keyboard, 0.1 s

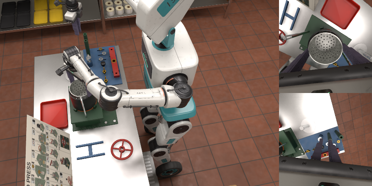R -351 1155 1253, 0 100 0, 28 0 96, 19. L -295 1199 873, 0 100 0, -77 0 64, 119. Base. Camera 1409, 1 82 57, 100 -1 0

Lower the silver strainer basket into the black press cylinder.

L> z9
